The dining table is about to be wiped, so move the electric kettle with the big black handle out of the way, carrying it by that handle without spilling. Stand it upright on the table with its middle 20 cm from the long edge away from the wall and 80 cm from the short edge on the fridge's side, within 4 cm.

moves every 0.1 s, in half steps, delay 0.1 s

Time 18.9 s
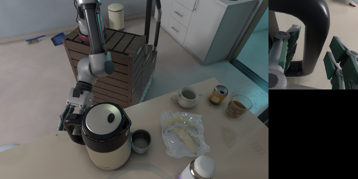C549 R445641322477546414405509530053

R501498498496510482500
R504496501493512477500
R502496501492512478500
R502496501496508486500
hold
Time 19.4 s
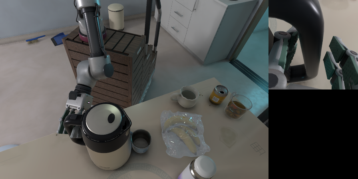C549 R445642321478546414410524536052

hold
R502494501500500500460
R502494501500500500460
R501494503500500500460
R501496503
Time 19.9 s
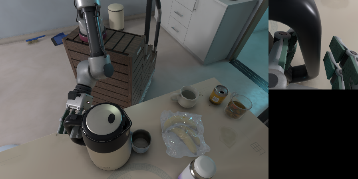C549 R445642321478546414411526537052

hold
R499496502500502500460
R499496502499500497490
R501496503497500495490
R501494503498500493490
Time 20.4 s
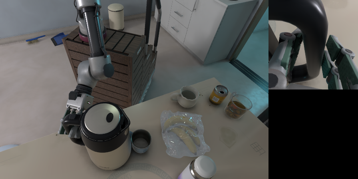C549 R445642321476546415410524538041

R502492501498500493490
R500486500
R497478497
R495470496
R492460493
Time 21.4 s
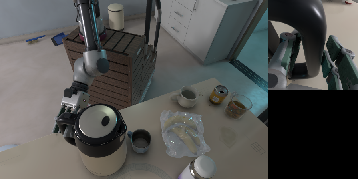C549 R442635318475546415410521538041

hold
hold
hold
R503488503496500486500
R501488503497500484500
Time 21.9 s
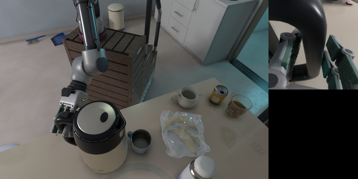C549 R442634318476545414410524537041

R501488498497502484500
R497490491498504489500
R496490482499506491500
R493488477497506491500
R496488475498506489500
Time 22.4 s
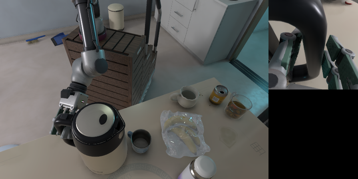C549 R441634316474546415411523539041

R497494478496506486500
R497506484496506488500
R499514491
R501520498
R502518501
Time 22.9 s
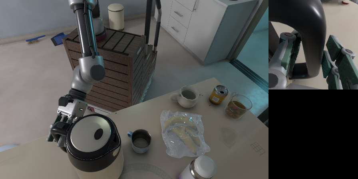C549 R439637311470546416413523544041

R503512503
R503504503
hold
hold
R501494503
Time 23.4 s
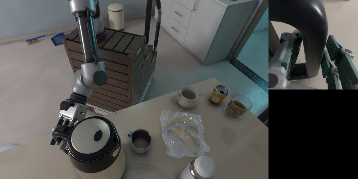C549 R440642310471546416413525544039

hold
R499498502501500504513
R501498503
hold
R501498504
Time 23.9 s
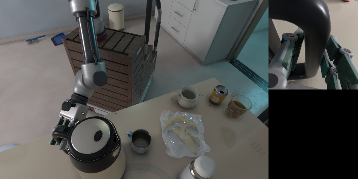C549 R440642310468546417413520544037

R498498506498496499500
R501496504501492509500
R501496503506488515500
R501494503507488517500
R501492509504490514500
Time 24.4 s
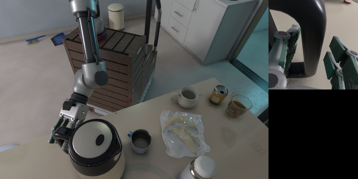C549 R440642311471546416410516540053

R504486518
R510476533501498503500
R514466547
R519456563503500499500
R521450577507500498500
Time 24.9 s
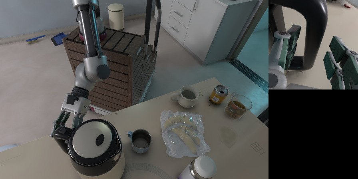C549 R442638316472546416407509536053

R517444586509500497540
R508442589508502496540
R502448583505502497540
R502456570503500499540
R503466554502500501540
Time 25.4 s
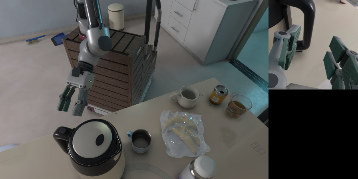C549 R445625337473551418407509537053

R504476537500500500540
R504486520500500500523
hold
hold
hold
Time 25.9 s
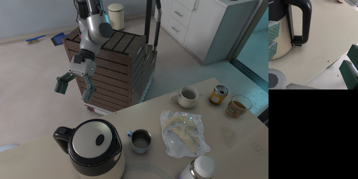C549 R446620345473551418407509536108

hold
hold
hold
hold
hold
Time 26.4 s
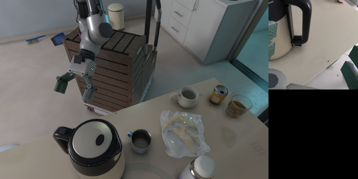C549 R446620345473551418407509537112

hold
hold
hold
hold
hold
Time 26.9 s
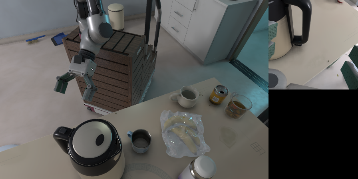C549 R446620345473551418407509537112

done
